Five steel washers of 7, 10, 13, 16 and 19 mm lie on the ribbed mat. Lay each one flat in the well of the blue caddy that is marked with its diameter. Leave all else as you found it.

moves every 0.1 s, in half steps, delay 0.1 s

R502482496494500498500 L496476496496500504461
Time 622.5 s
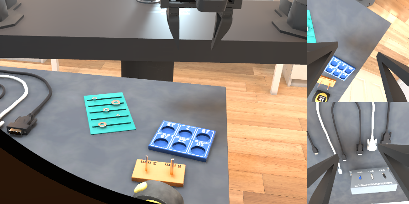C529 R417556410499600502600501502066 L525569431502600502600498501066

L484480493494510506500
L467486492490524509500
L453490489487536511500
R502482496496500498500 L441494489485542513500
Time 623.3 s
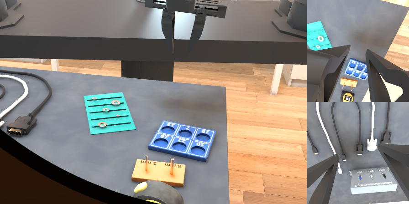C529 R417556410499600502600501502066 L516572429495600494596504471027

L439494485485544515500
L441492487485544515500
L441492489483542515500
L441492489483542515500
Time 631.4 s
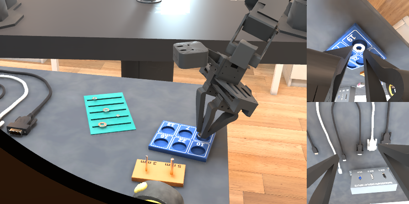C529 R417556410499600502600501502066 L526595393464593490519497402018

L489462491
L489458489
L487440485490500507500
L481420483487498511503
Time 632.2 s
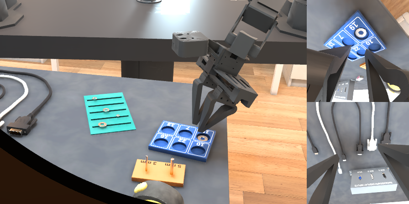C529 R417556410499600502600501502066 L521590393459590485524495403024

L354468540486484531500
L342462537484484535500
L348470533484482535500
L355480526486482533500
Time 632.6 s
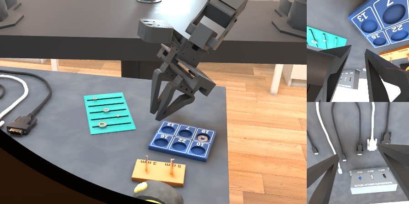C529 R417556410499600502600501502066 L502589399450583477533494406024

L373482521486482531500
L393484518486484529500
L422486508
L450486497
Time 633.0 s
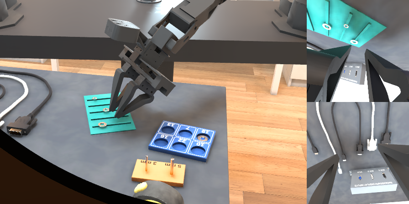C529 R417556410499600502600501502066 L482592405441574467544495410024

L469484488
L481480483
hold
hold
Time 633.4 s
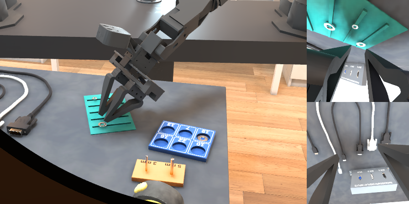C529 R417556410499600502600501502066 L480594404440573466544494411024

L487468491
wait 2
L491472486496498506500
L491476480
L487480483
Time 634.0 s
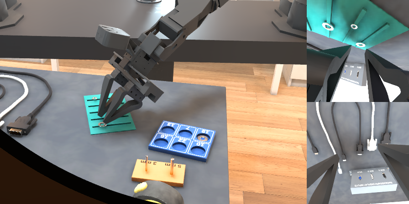C529 R417556410499600502600501502066 L480594404440572466544494411024

L483478487
L485476489
L485470491
hold
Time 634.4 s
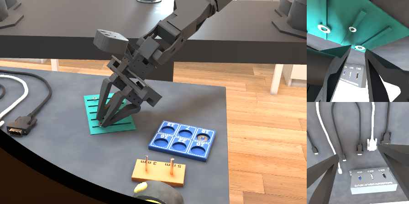C529 R417556410499600502600501502066 L479596403440572465545494411024

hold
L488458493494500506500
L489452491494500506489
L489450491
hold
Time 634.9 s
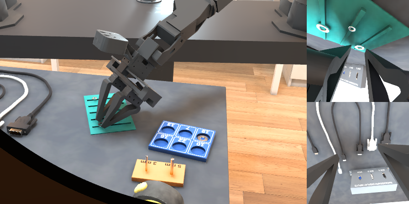C529 R417556410499600502600501502066 L479596403440572465545494411015

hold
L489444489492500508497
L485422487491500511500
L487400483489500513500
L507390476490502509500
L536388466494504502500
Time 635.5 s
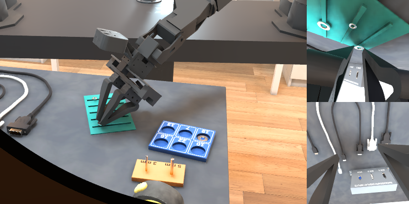C529 R417556410499600502600501502066 L479594403440572465545494411015

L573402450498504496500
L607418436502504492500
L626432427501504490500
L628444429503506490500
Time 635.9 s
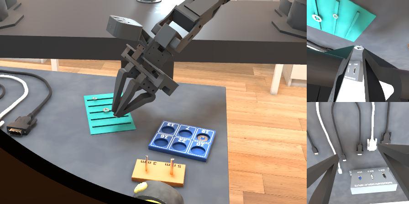C529 R417556410499600502600501502066 L489588398443576469540493409016

L611466438503506490500
L585486451504506492500
L542490470
L505492484498504500500
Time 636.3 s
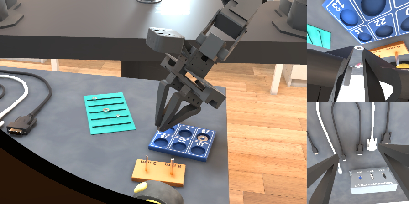C529 R417556410499600502600501502066 L508590390449582475537495407015

L483492491
L478486493
hold
hold
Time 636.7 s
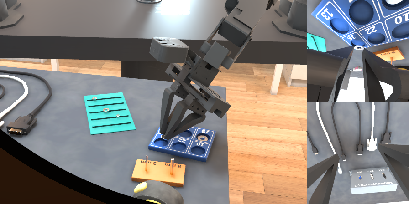C529 R417556410499600502600501502066 L508593389449583476536495407015

hold
hold
L481476491
L479480489496498504500
L477482489
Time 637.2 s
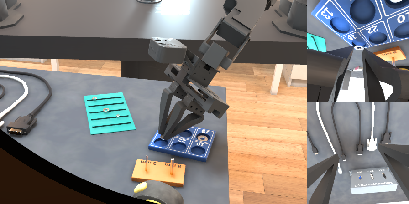C529 R417556410499600502600501502066 L508593389449583476536495407015

L477482491
hold
hold
hold
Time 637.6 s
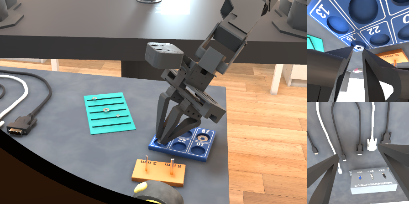C529 R417556410499600502600501502066 L507595388450583476537495407015

hold
L490462493
L491456490494500506500
L491454488
L491450486492500506500
L489430483488500507500
L485408483486500509505
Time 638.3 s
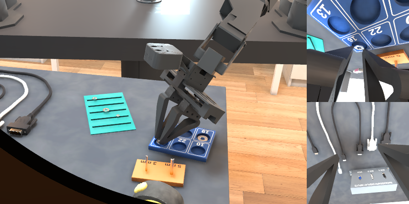C529 R417556410499600502600501502066 L506595388449583476537496407015

L474398499
L459392520490500507500
L439406552492502504500
L420426577
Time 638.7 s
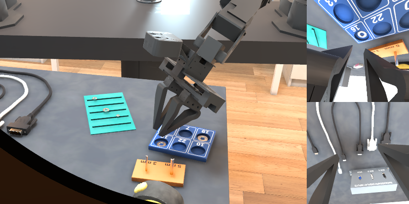C529 R417556410499600502600501502066 L504589390450582475538495408020

L407438593494506502500
L403448596494506502500
L409472595498504500500
L419494591500504500500
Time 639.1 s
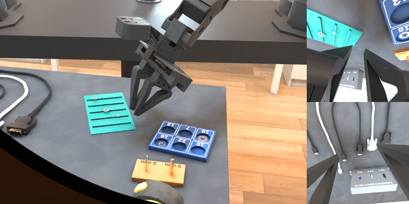C529 R417556410499600502600501502066 L493589404451584477536495407020

L426494574
L435490556496502502500
L450492531
L462488508
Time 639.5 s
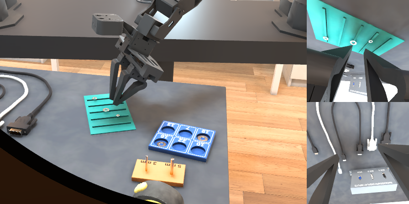C529 R417556410499600502600501502066 L483592416452585479534496406020

L474484493
L481484489
hold
hold
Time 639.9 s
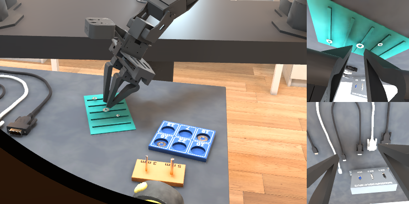C529 R417556410499600502600501502066 L480595417453585478534495406020

hold
L486470493
hold
hold
L489474487
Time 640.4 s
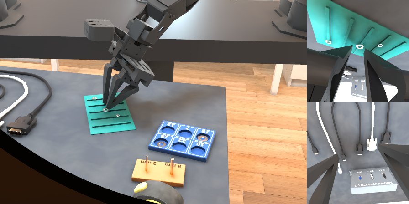C529 R417556410499600502600501502066 L480595417453585478534495406020

L489478483
L485480485
L481480489
hold
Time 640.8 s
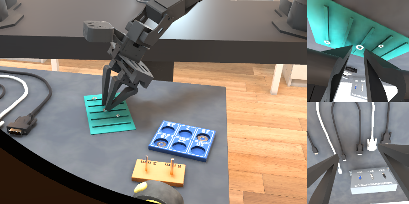C529 R417556410499600502600501502066 L480596417452585478534495406020

hold
hold
hold
L488462493494500506500
L489456491494500506490
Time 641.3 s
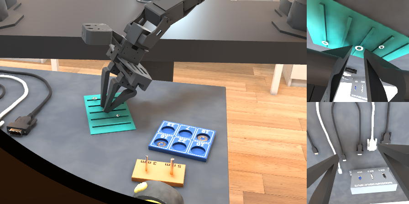C529 R417556410499600502600501502066 L479596416453585478534495406020

L489454491
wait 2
L487450491494500508497
L485430487493500510500
L485408483491500513500
L501398476491502511500
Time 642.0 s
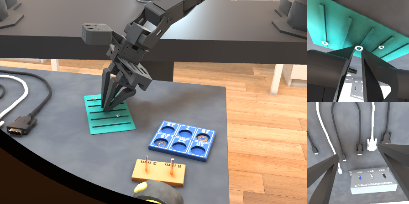C529 R417556410499600502600501502066 L479596416453585478534495406012

L524394467492506508500
L557406453494508504500
L587422439496508502500
L604434430496508502500
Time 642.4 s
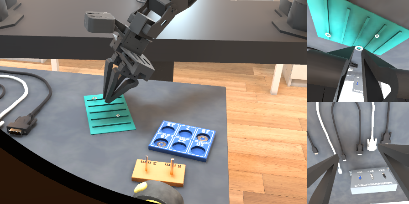C529 R417556410499600502600501502066 L482590415452585480530494405012

L610440430496508502500
L609446436498508502500
L603456442498508500500
L589478451500508498500
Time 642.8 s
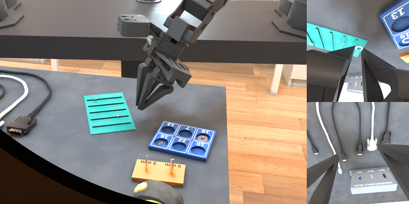C529 R417556410499600502600501502066 L499589406453587483524494403012

L572498462502508498500
L536496472
L503492482496504504500
L481492489
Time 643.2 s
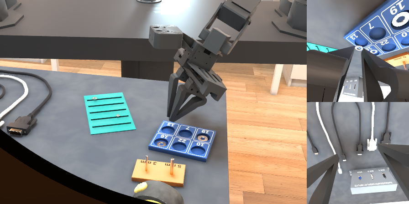C529 R417556410499600502600501502066 L513591400455588487520496402012

L475482489
L475478491
L480476493494502504500
hold
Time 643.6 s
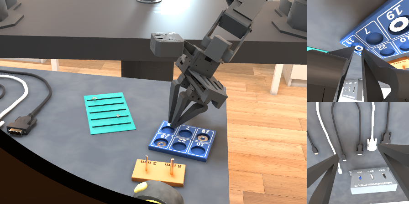C529 R417556410499600502600501502066 L512594399455589488519496402012

hold
L481478491
L479482489
L477484489
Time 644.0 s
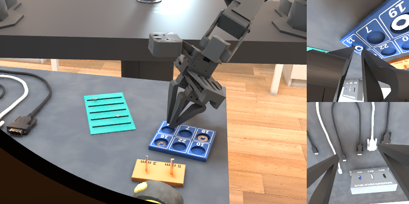C529 R417556410499600502600501502066 L512594399455588488519496402012

L477484491
hold
L482476493
hold
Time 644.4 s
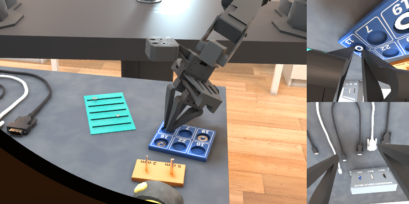C529 R417556410499600502600501502066 L510596399455589488519496402012

hold
L489466491494500504500
L491460490494500504503
hold
L489456489492500506500
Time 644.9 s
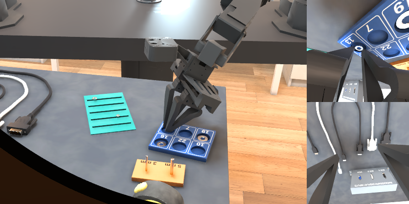C529 R417556410499600502600501502066 L510596398455589488519496402015

L487436485490500509500
L481416485489500511503
L466404502489500511500
L447400523
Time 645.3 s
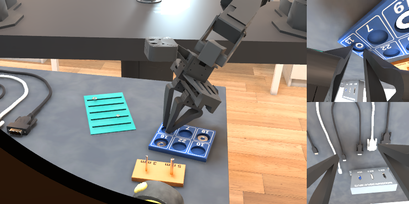C529 R417556410499600502600501502066 L510595398455589488519496402018

L419410553491500511500
L396428578493502510500
L394444580
L404456570
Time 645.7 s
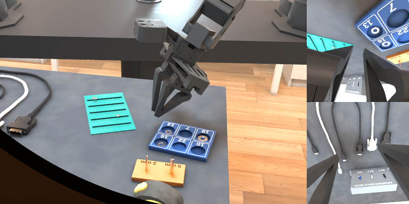C529 R417556410499600502600501502066 L503589404453587486520495402018

L421466553492502508500
L428474542494500508500
L421480549
L405484563496500508500
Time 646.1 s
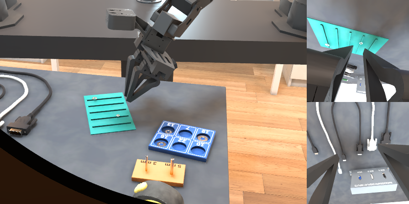C529 R417556410499600502600501502066 L489589416452586486519495402018

L402488572495502510500
L406488569
L428490544494502508500
L453490517
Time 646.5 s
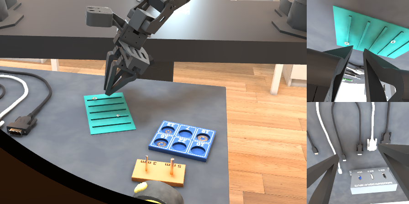C529 R417556410499600502600501502066 L478591426450586486519495402018

L472488496
L481484487
L483478489
hold
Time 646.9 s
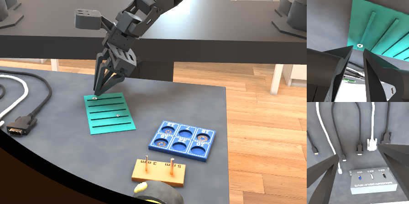C529 R417556410499600502600501502066 L473594429450585486519495402018

hold
hold
L487476489
L487480485498498506500
L483482489
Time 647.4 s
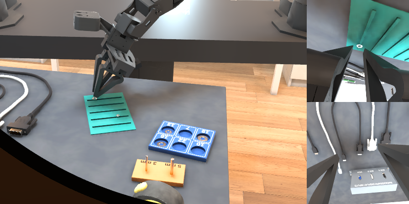C529 R417556410499600502600501502066 L473595428450585486519495402018

L482480493496500506500
L482476493496500506500
hold
hold
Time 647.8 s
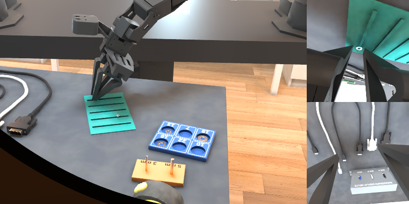C529 R417556410499600502600501502066 L472596428450586486519495402018

L486470497
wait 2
L488460495
L488452493494500508500
L487450491
L487450491
hold
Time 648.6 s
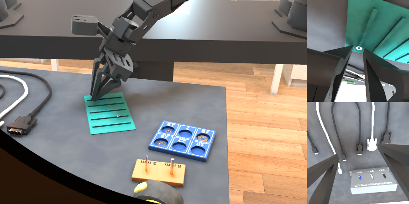C529 R417556410499600502600501502066 L472597428450585486519495402018

hold
L490450493494500508497
L487450491494500508496
L487448491
L487448491494500508497
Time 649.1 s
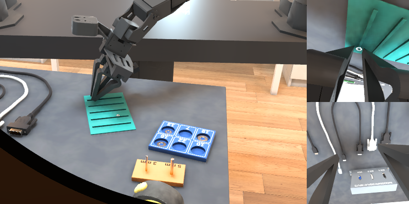C529 R417556410499600502600501502066 L472597428450585486519495402014

hold
L487448491494500508497
hold
hold
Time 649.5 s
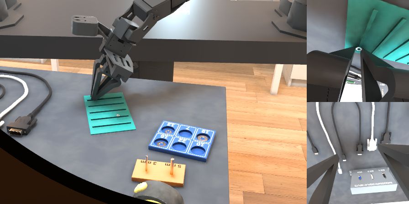C529 R417556410499600502600501502066 L472597428450585486519495402009

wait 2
L483424489493500510496
L485404485491500513497
L504396470
L529396452493498510500
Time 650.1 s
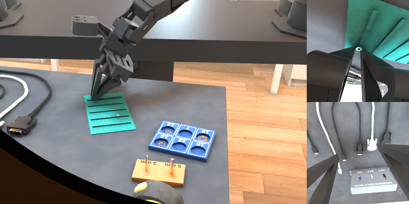C529 R417556410499600502600501502066 L472596428450585486519495402009

L564412428494494506500
L593426407496492504500
L608432394496490504500
L614436391496492504500
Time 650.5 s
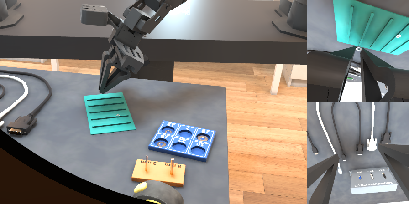C529 R417556410499600502600501502066 L481590420450585485519494402009

L614438393496492502500
L612444397496492502500
L610458398496492502500
L610472398498494500500
